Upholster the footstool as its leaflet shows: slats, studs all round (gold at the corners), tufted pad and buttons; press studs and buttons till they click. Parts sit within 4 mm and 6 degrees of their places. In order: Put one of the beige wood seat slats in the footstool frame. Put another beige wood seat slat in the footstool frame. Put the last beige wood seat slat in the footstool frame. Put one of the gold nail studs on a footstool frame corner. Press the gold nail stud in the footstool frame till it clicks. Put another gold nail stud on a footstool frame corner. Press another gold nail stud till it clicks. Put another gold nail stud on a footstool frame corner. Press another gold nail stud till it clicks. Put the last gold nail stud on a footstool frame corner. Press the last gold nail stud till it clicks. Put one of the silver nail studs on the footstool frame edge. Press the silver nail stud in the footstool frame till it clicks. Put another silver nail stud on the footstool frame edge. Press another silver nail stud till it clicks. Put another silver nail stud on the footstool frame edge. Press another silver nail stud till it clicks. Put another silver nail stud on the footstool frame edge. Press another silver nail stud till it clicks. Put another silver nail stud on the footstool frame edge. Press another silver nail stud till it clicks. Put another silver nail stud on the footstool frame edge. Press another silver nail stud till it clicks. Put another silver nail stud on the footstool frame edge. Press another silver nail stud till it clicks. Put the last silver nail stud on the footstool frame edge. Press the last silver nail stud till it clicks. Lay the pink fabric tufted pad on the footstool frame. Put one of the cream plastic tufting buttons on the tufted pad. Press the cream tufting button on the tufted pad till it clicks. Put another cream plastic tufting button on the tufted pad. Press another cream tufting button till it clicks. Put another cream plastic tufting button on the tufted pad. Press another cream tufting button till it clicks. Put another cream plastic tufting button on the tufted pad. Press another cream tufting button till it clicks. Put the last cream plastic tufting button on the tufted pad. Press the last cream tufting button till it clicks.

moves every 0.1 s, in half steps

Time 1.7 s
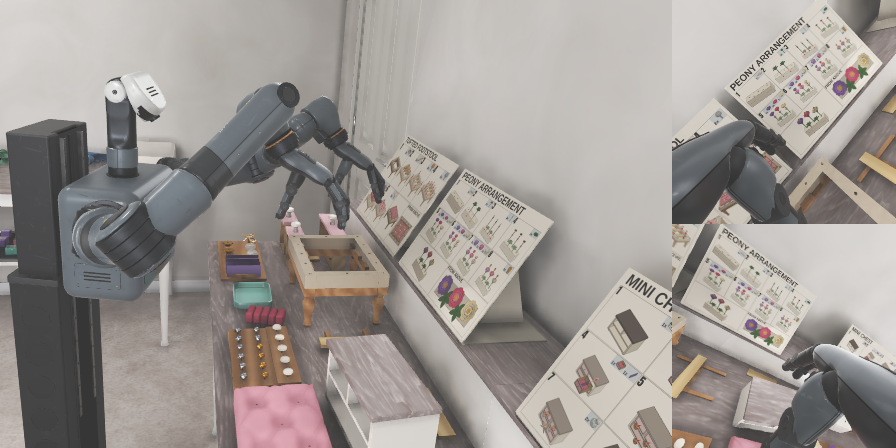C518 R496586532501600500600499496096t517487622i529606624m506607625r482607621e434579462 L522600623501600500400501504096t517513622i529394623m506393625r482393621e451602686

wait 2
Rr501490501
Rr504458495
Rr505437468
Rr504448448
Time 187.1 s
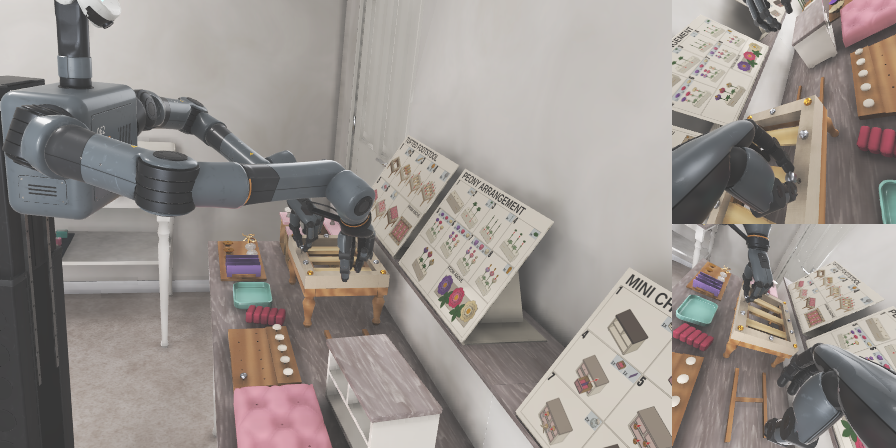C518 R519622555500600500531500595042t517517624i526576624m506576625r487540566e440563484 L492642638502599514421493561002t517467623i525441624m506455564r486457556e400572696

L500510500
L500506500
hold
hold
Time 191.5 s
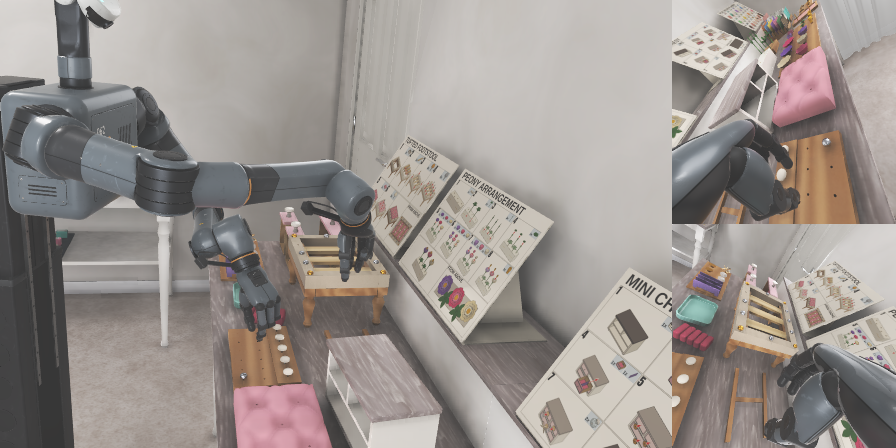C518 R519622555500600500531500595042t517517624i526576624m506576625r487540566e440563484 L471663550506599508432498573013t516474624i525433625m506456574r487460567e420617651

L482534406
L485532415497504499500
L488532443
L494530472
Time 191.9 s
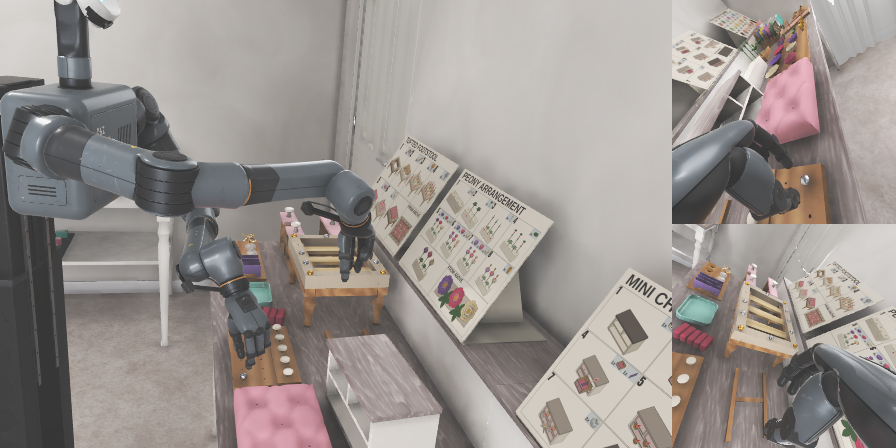C518 R519622554500600500531500595042t517517624i526576624m506576625r487540566e440563484 L468670535507600507433499574013t516474624i525433625m506456574r487460567e421621636

L498520492499500498500
hold
hold
hold
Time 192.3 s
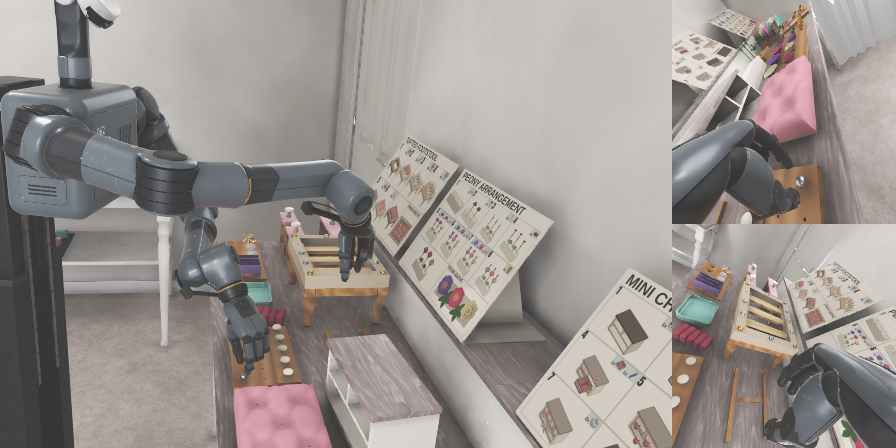C518 R519622555500600500531500595042t517517624i526576624m506576625r487540566e440563484 L468672534508599507433500574013t516474624i525433625m506456574r487460567e420621635

hold
hold
L501500502
Le506494503
hold
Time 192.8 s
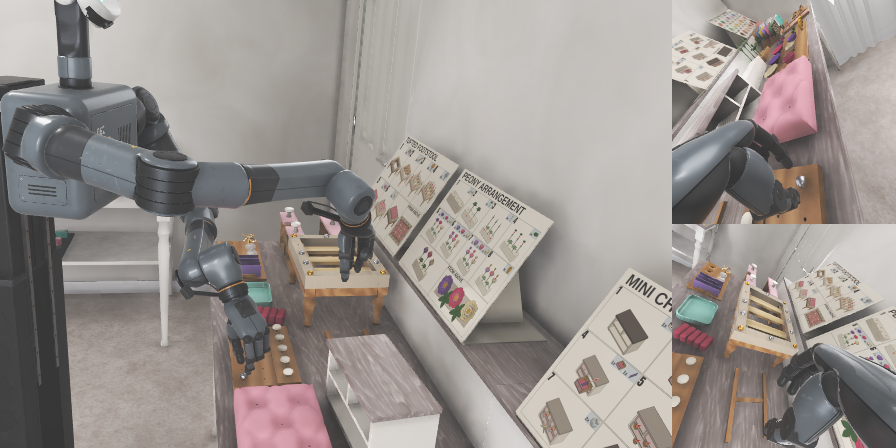C518 R519622555500600500531500595042t517517624i526576624m506576625r487540566e440563484 L468672534508599507433500574013t516474624i525433625m506456574r487460567e420621635

hold
hold
hold
L500510500
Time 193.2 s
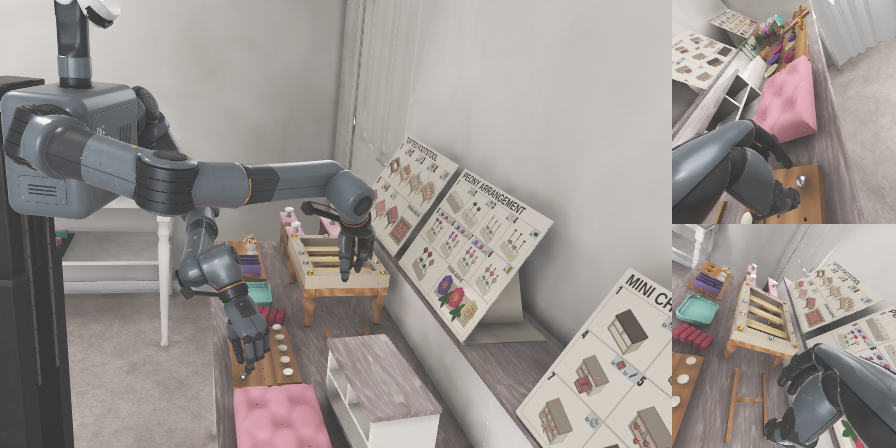C518 R519622555500600500531500595042t517517624i526576624m506576625r487540566e440563484 L468672534508599507433500574013t516474624i525433625m506456574r487460567e421620635

L498520501
L497524499
L499524498
L500518500
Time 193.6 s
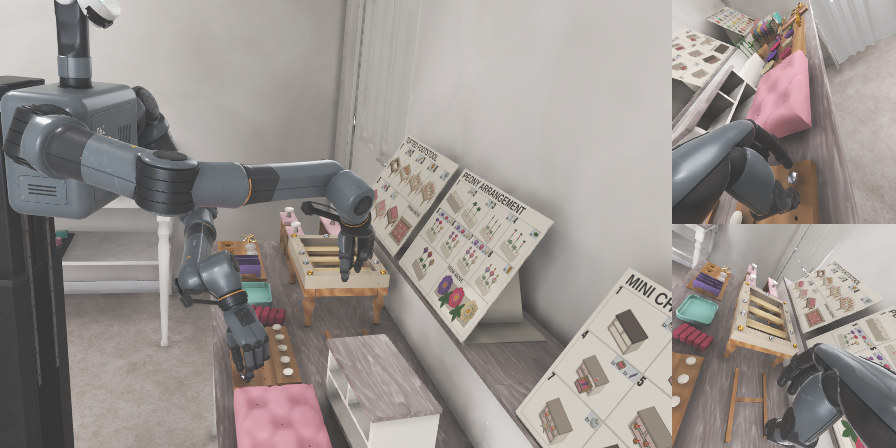C518 R519622555500600500531500595042t517517624i526576624m506576625r487540566e440563484 L468677534508599507433500574013t516474624i525433625m506456574r487460567e419621634

L500512500
L500506500
hold
hold
Lt501494499i500504500
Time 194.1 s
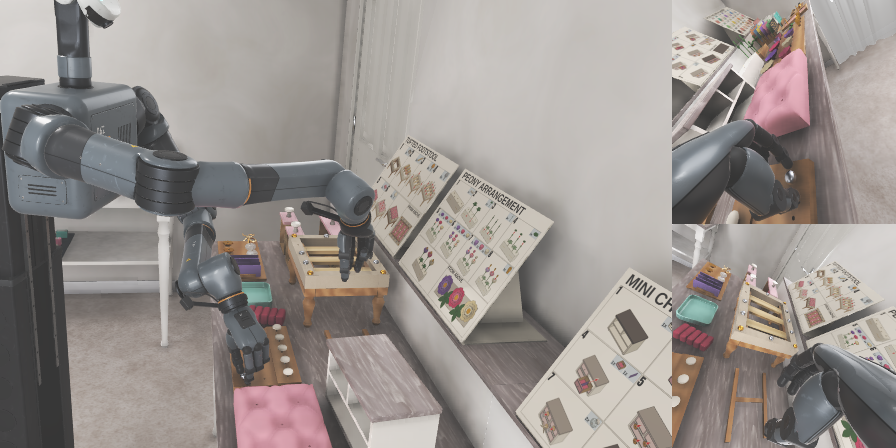C518 R519622555500600500531500595042t517517624i526576624m506576625r487540566e440563484 L468678534508599506433500574013t516474624i525434625m506456574r487460567e419622634

hold
Lt500495500
Lt500497500i500505500
Lt500497500i500505500
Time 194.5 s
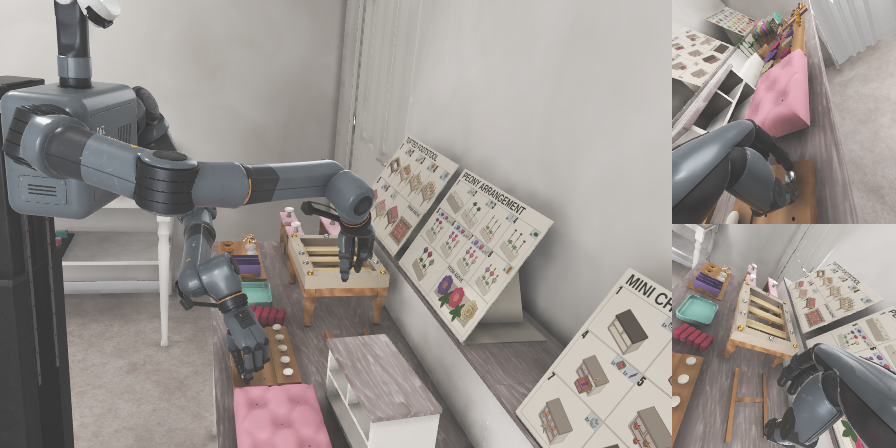C518 R519622555500600500531500595042t517517624i526576624m506576625r487540566e440563484 L468678534508599506433501574005t517468623i525438625m506456574r487460567e419622634

Lt500496500i500505500
Li500506500
Lt500499500i500504499
Lt501495498i500508497m500500498r500500498
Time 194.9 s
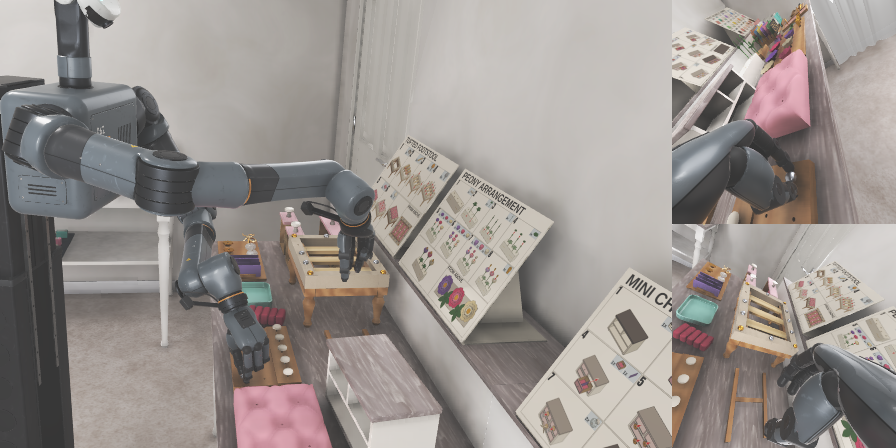C518 R519622555500600500531500595042t517517624i526576624m506576625r487540566e440563484 L468678534508599506433501574003t517467624i525440626m506456574r487460567e419622634

Lt501491497i499511496m500500497r500500497
L499492503t501490496i499510496
L499474503t502489497i499510496m500500497r500500497
L503456514i499511496m500500497r500500497
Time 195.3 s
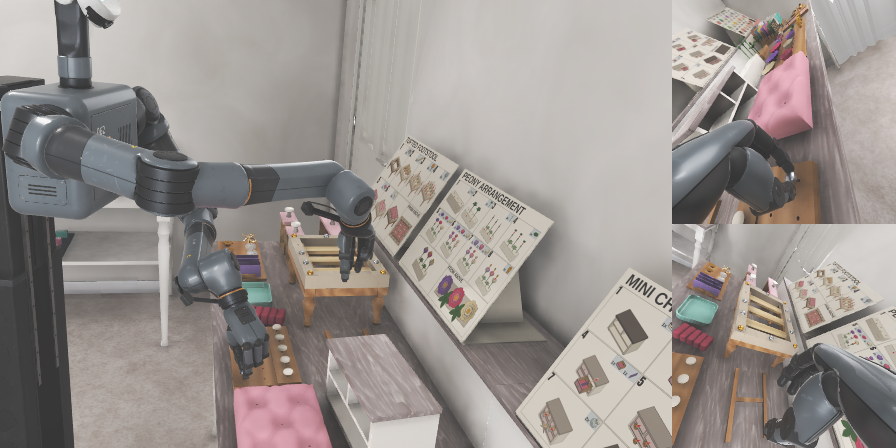C518 R519622555500600500531500595042t517517624i526576624m506576625r487540566e440563484 L468674535508599506433500574001t516466623i525441625m506456571r487460563e419621635

L505446536t503491498m500500497r500500497
L510448562500498500500m500500497r500500497
L514456586501496502500
L517460600501496502500t503490497m500500497r500499497e493476585
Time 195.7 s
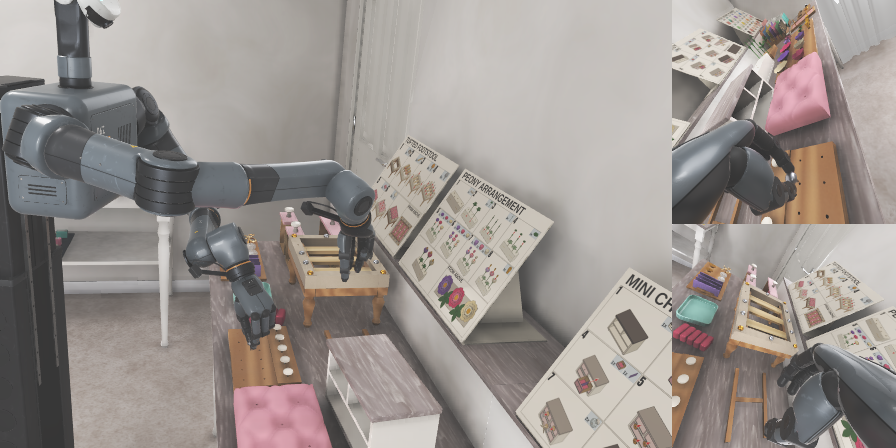C518 R519622555500600500531500595042t517517624i526576624m506576625r487540566e440563484 L471664550507600507432500573001t516466623i525441625m506456567r487460560e419619646

L518462603500496500500e489468590
L518462603500496500500m500500497r500499498e484464585
L518462603501494502500e480460583
L518462602501494502500m500499498r500499499e479454579
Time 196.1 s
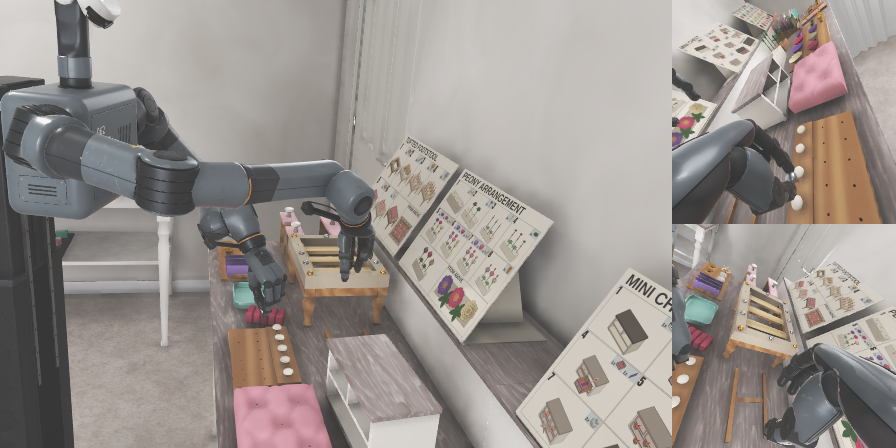C518 R519622555500600500531500595042t517517624i526576624m506576625r487540566e440563484 L474655572507600506429501571001t516466623i525441625m506456564r487458557e416611665

L517462604
L518462603500496500500
L518462603500494500500
L518462602
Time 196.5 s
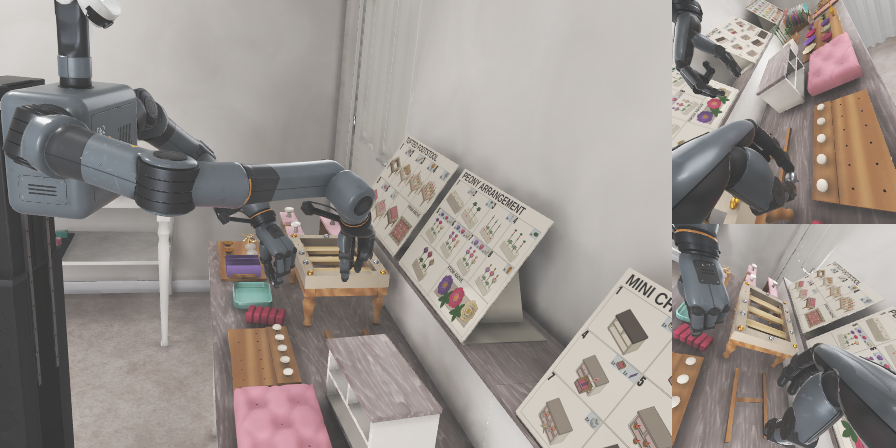C518 R519622555500600500531500595042t517517624i526576624m506576625r487540566e440563484 L478647594507600506427501568001t516466623i525441625m506455563r487458557e409599681

L517462604503496501500
L517464604501494502500
L518468606500494500500
L519474605500496500500
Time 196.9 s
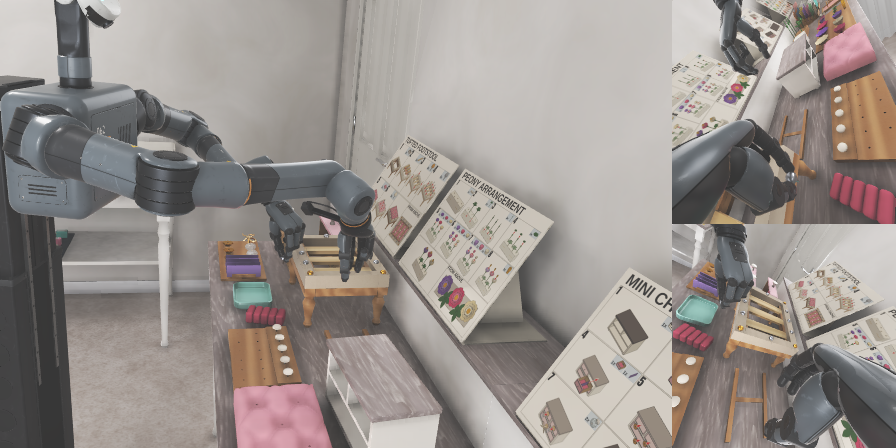C518 R519622555500600500531500595042t517517624i526576624m506576625r487540566e440563484 L481640617507600507425501566001t516466623i525441625m506455563r487458557e401580694

L519478608500496500500
L520482610500494500500
Re500498500 L519486608501494502500e480398509
L518490606501496502500
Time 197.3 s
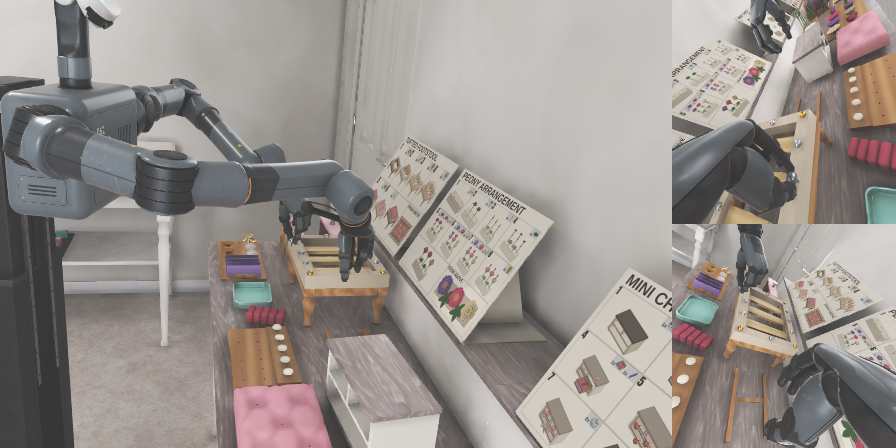C518 R519622555500600500531500595042t517517624i526576624m506576625r487540566e440563484 L485636640506600507423500564001t516466623i525441625m506455563r486458557e394559698

L518490602502496499500
L514498583502496499500
L509510552t504490497r500499499
L504514525
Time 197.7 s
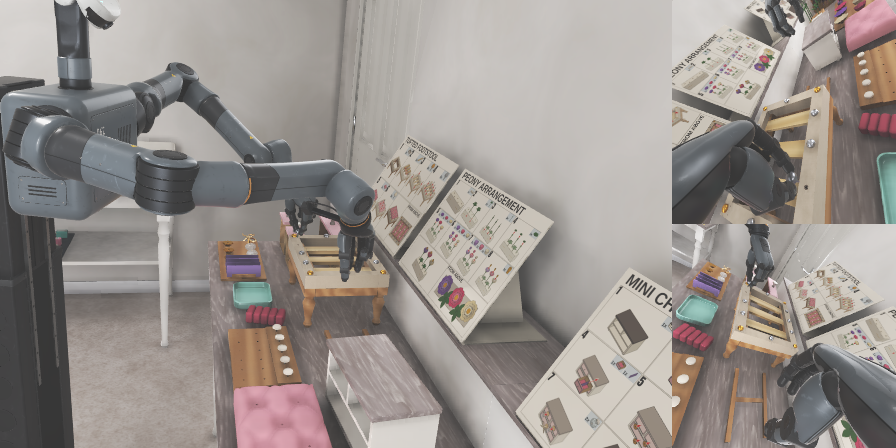C518 R519622555500600500531500595042t517517624i526576624m506576625r487540566e440563484 L488637655507599508422500562001t516466623i525441625m506455563r486457556e393548697

L500508509
hold
hold
L499500498
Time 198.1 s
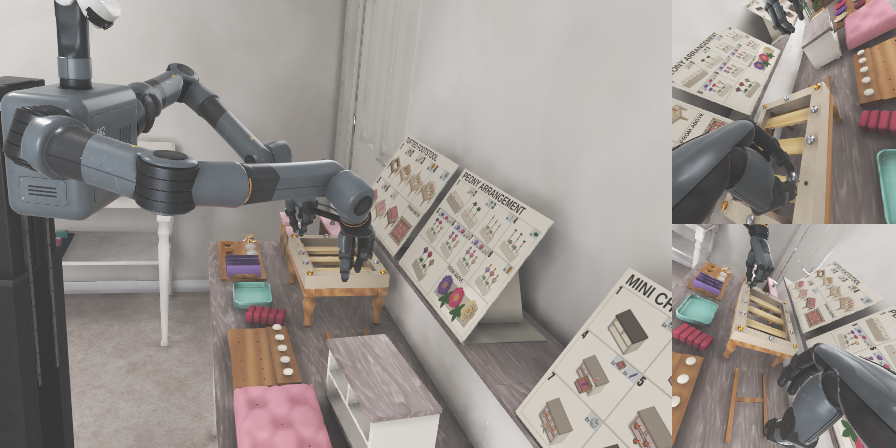C518 R519622555500600500531500595042t517517624i526576624m506576625r487540566e440563484 L488637655506599508422500562001t517466623i525441625m506455563r486457556e393548698

L500504500499498498500
L500510500495498496500
L500514500495500496500
L500514500
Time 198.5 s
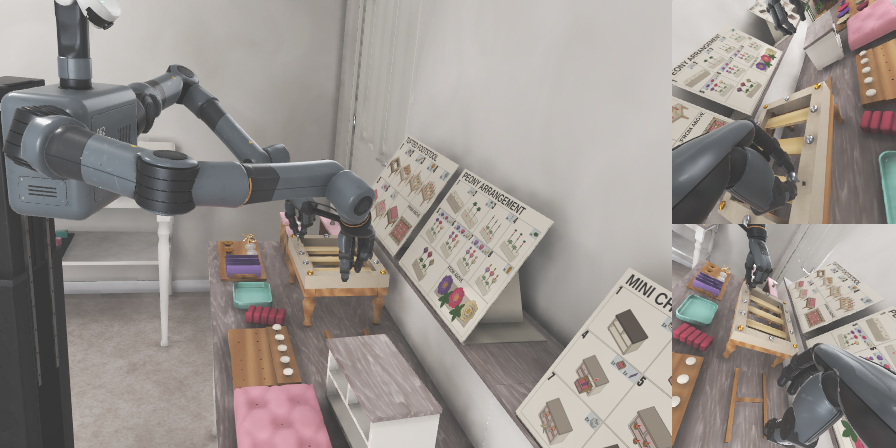C518 R519622555500600500531500595042t517517624i526576624m506576625r487540566e440563484 L488639655509599506421503562001t517466623i525441625m506455563r486457556e393550698

L499514498
L499516498
L500514500
L500512500
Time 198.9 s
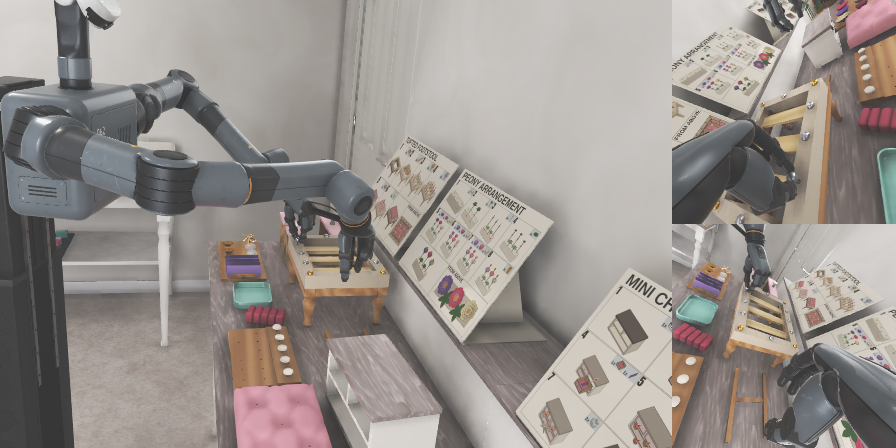C518 R519622555500600500531500595042t517517624i526576624m506576625r487540566e440563484 L488642655509599506421503562001t517466623i525441625m506455563r486457556e393553698

L500508500
hold
hold
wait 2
L500502500t502492498i499508498
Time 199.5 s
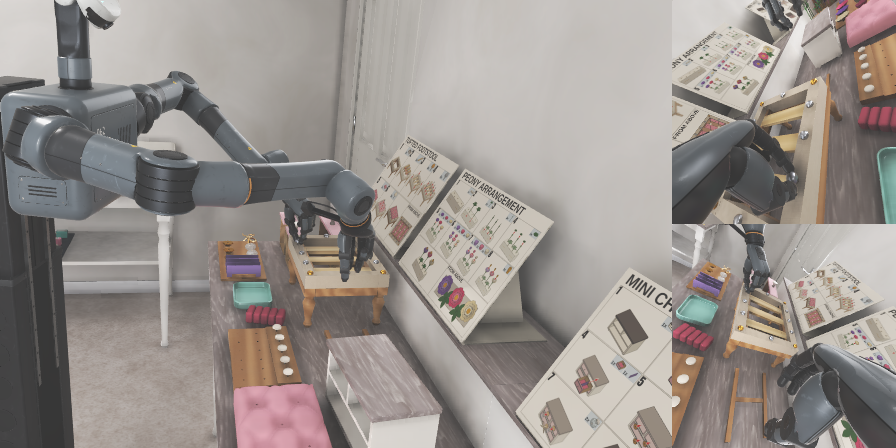C518 R519622555500600500531500595042t517517624i526576624m506576625r487540566e440563484 L488643655509599506421503562001t517466623i525441625m506455563r486457556e393554698

L498504501t501497499i500503499
Lt500501500i500499500
L500498500t500502500
L500488500t500502500i500498500
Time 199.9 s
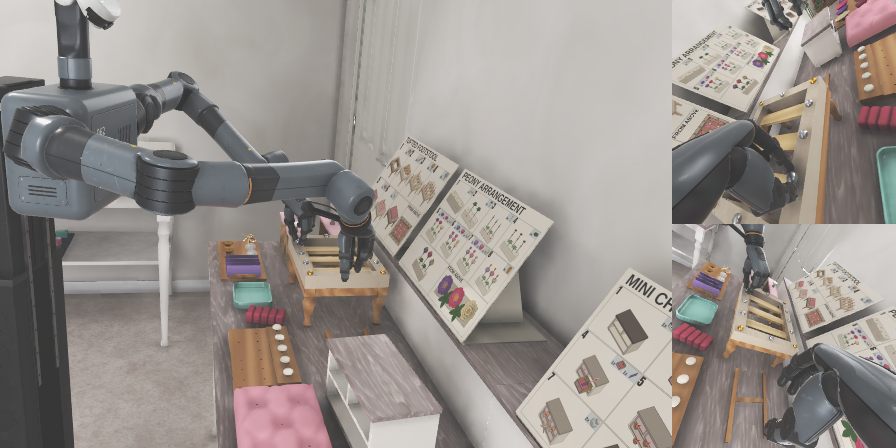C518 R519622555500600500531500595042t517517624i526576624m506576625r487540566e440563484 L488643655509599506421503562004t516468623i525439625m506455563r486457556e393554698

L498478501t500502500i500498500
L488482511t500505500i500494500m500500502r500501502
L479494520m500501506r500502505
L479504520t500504500m500502507r500503506
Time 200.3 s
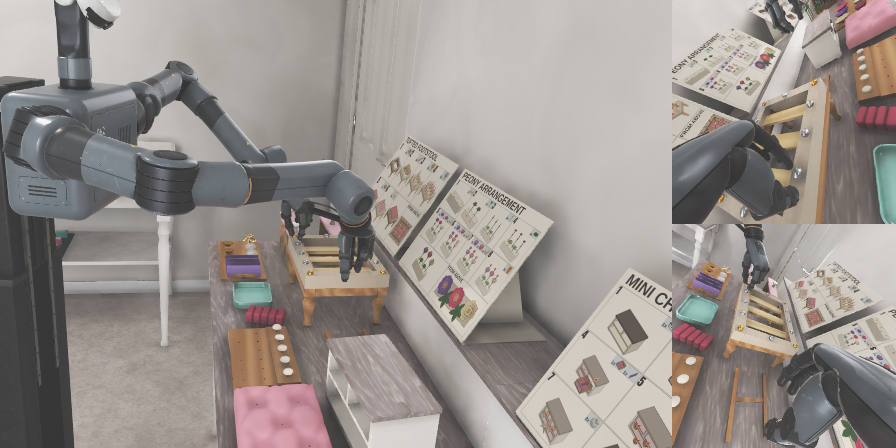C518 R519622555500600500531500595042t517517624i526576624m506576625r487540566e440563484 L485641658509599506422504562011t516472623i525434625m506456567r487458559e392547697

L487508514m500501507r500502507
L494516506498500501500m500500506r500501505
L498522501r500500504
L498526501
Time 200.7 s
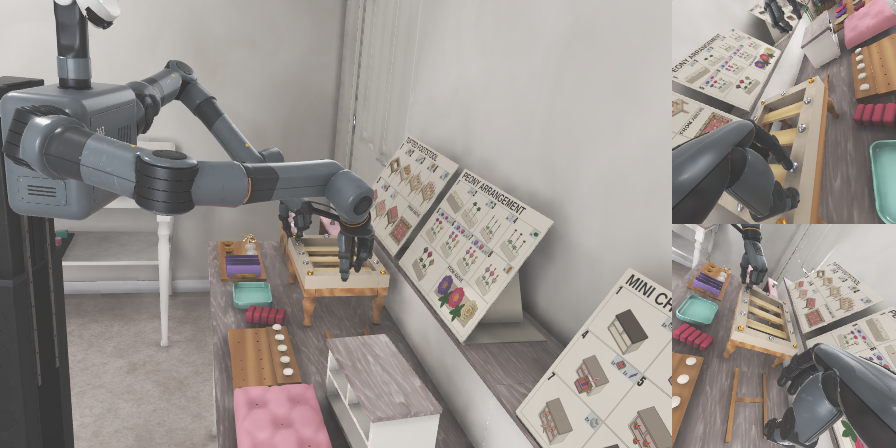C518 R519622555500600500531500595042t517517624i526576624m506576625r487540566e440563484 L484643659510599504422505562010t516473623i525437624m506456574r487460566e392547697

L496530502
L496530505i500495501
hold
Li501492502
Li501491503
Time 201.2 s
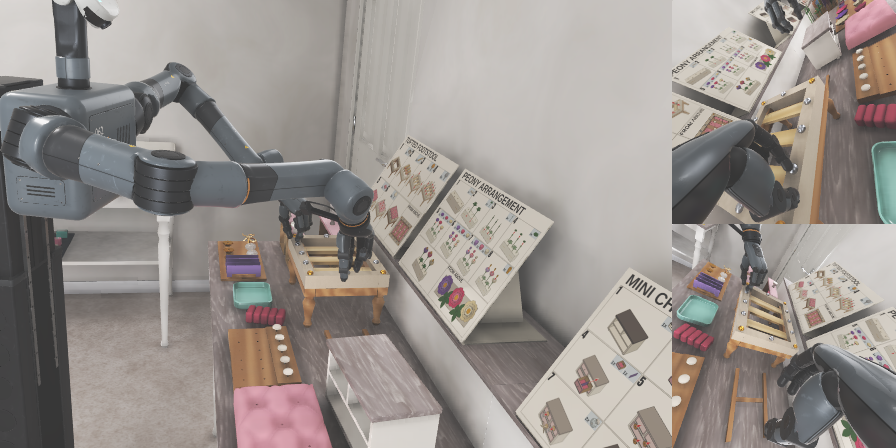C518 R519622554500600500531500595042t517517624i526576624m506576625r487540566e440563484 L485643658511599504422506562010t516474623i525438623m506456574r487460566e392549698

R504498503t500498499i500503500m500503500 L494524506t500504500i501486503
R504486498t500492499i501509500m500508500 L494508506t500510500i502478503
R502476490500504500500t500487500i501514500m500513500 L496490500503498505500t501515500i503470502
R495488460500514500500t500485500i501514500m500514500e480482463 L499474469502494504500t500517500i503463499
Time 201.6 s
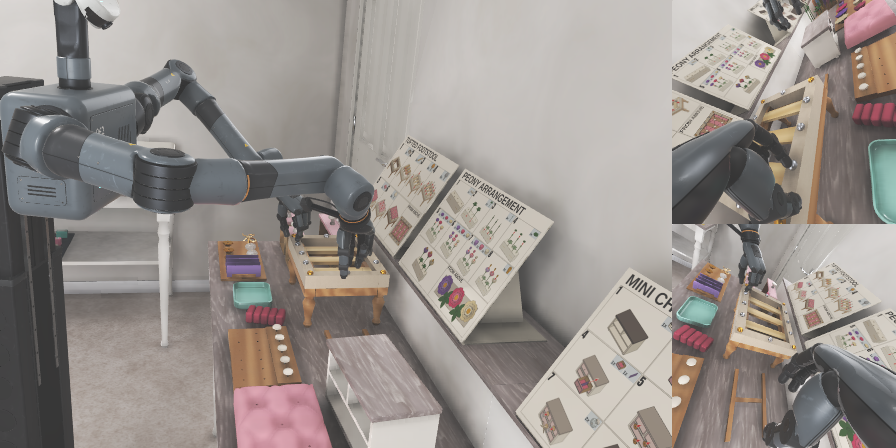C518 R519619554500600500532500595057t517511623i527584625m506583625r487540566e439562482 L483642659509599504421505561025t517482623i526424625m506456574r487460566e391546697

R488510425500524500500e461486439 L501466434502488504500t500517500i503471497
R480528402500530500500 L498476406499482503500t500512500i501495499
R475532398500530500500 L498488393498478501500i499507501
R478532403500530500500e447494442 L499496392498478501500
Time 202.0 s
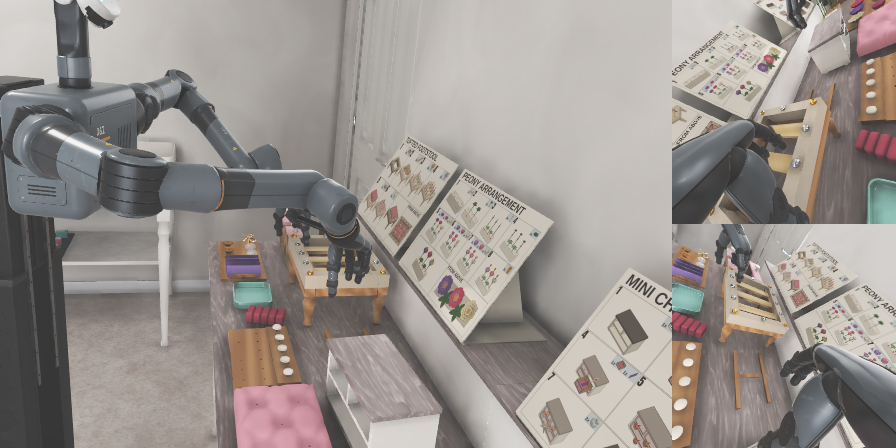C518 R515623535501600500550500587076t517500623i528593624m506593625r487540566e429560468 L483638641507600505414503551053t517499623i528403624m506456574r487460566e391557699

R481534404501532502500e448490448 L504500392498478501500
R482536406501532502500 L502506393498478501500i500502501
R480538402500530500500 L498510390498476501500
R479536400500530500500 L499510387500476500500
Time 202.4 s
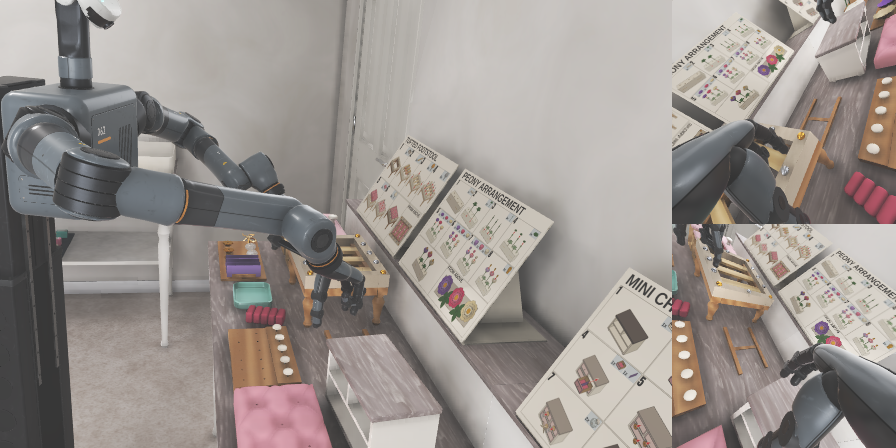C518 R511631514501600500569499572076t517500623i528593624m506593625r487540566e418559458 L484639618505600504406503535051t517500623i528408625m506456574r487460566e399585693

R479538400500532500500 L498516386500478500500e564596428
R480540402500532500500 L498522390498480501500
R481542404500532500500 L499524392498478501500
R480544407500530500500 L498524393498478501500
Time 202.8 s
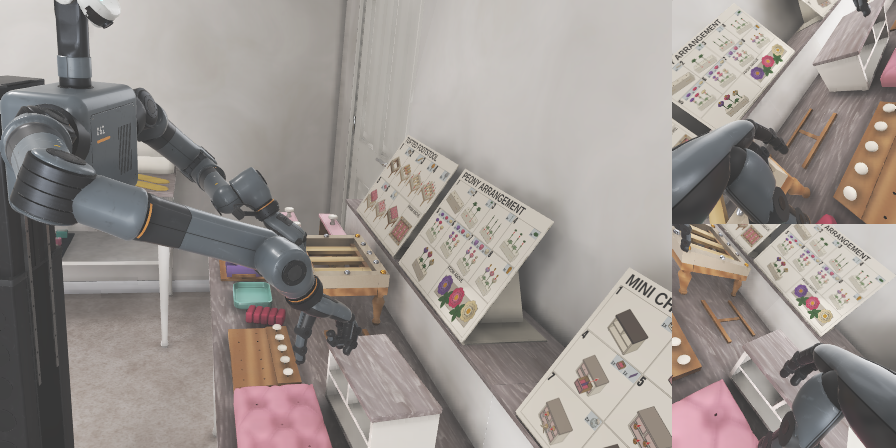C518 R507639493500600501584499554076t517500623i528593624m506593625r487540566e408559452 L484643594504600504402503519051t517500623i528408625m506456574r487460566e412605675

R480544407499530498500e472500485 L497524391498478501500
R479544405499532498500 L498526393498478501500
R480544407500532500500 L500524394497478499500e537534394
R480546407500532500500 L498524394497478499500e533524392
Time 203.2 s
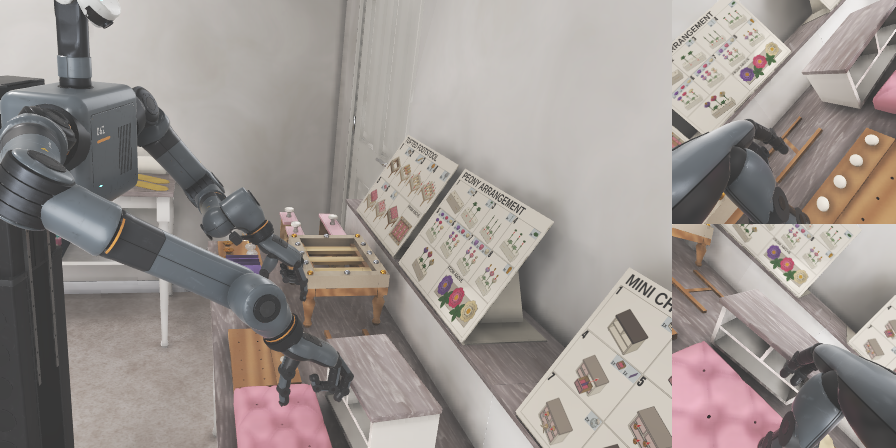C518 R503649473501600501594499533076t517500623i528593624m506593625r487540566e402559449 L484648571502600503400502501051t517500623i528408625m506456574r487460566e421615652

R482546406498530501500 L498526393498478501500e527518388
R482546415498528501500 L498526393498478501500e519510386
R484548427499524498500 L499526392497478499500e513502384
R489544454499516498500 L500524394497478499500e507494385
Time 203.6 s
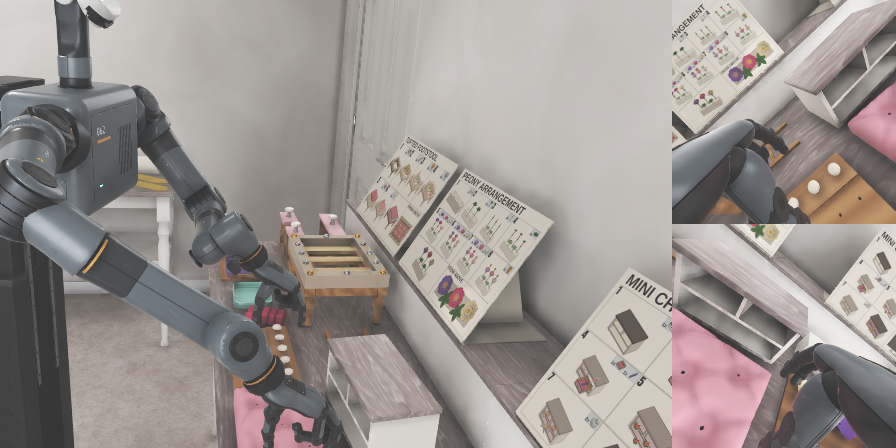C518 R499659454501600500599499512076t517500623i528593624m506593625r487540566e399564448 L484654548502600502401502484051t517500623i528408625m506456574r487460566e426617627

R496536480 L498524397497480499500e501486386
R500520496 L498528402496480500500e506472392
L497532413496482500500e518456409
L501534445497488499500e517462443
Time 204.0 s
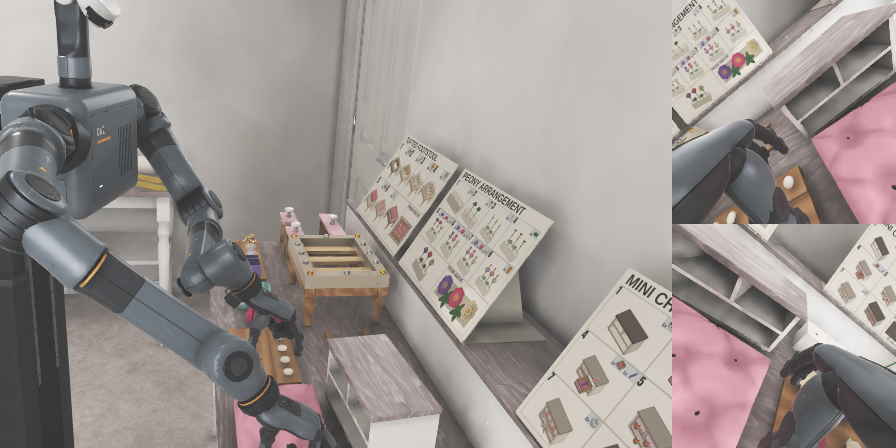C518 R499664452501600500600499509076t517500623i528593624m506593625r487540566e399567449 L484660526501600501405501470051t517500623i528408625m506456574r487460566e428611604

L501532477e514476475
L501522497498498501500e507492496
hold
hold
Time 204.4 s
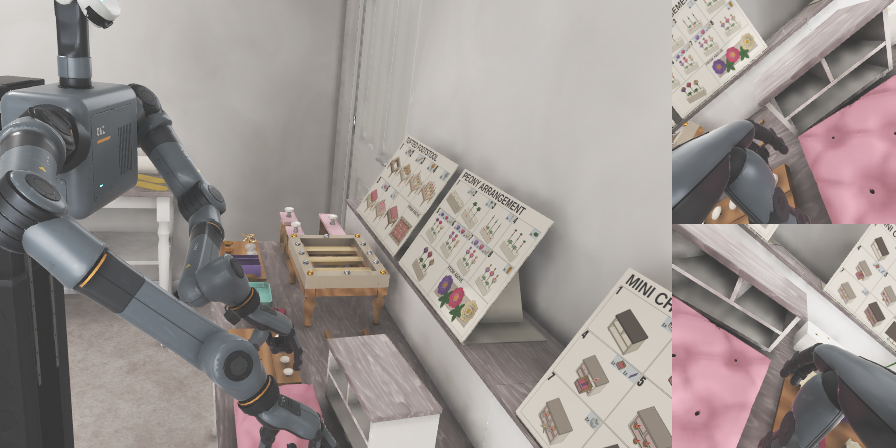C518 R499664452501600500600499509076t517500623i528593624m506593625r487540566e399567449 L484665523501600500406501467051t517500623i528408625m506456574r487460566e430608600

hold
R498514501 L499516498500502500500e504494500
R499530503499502498500 L498534496e508490494
R498540505 L500542496e508488489
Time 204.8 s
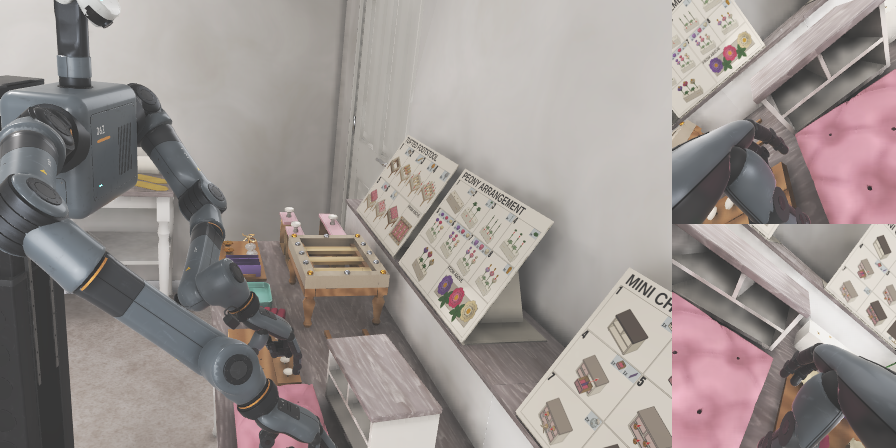C518 R499667452502600500600498509076t517500623i528593624m506593625r487540566e400569449 L484668523501600500405501468051t517500623i528408625m506456574r487460566e431607600

R499542507 L501540493e506488486
R499532507 L502530492e502488483
R498518508 L502518492e501488484
R498506510 L502506490e501488486
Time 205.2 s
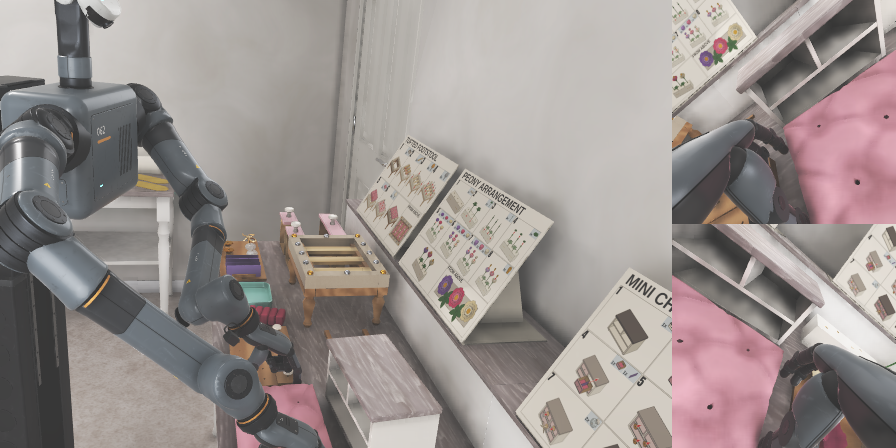C518 R499674454502600500600498509076t517500623i528593624m506593625r487540566e400575450 L484675521501600500405501468051t517500623i528408625m506456574r487460566e431604597

R497502511 L500502491e504488486
R498498513 L502500490e504488486
R498500513 L502498490e502490487
L500498491e502494490
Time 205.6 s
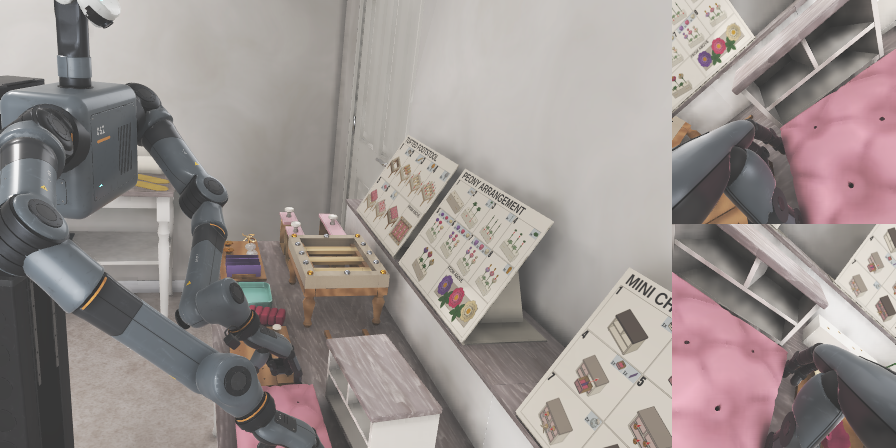C518 R498674455502600499600498508076t515501623i528593624m506593625r487540566e399576450 L485675520501600500405501467051t515499623i528408625m506456574r487460566e432602594

R501500511 L500498491499502498500t503500500
Rt503500501 L499498494
L499498494500502500500t504500501
Rt504500501 Lt504500501
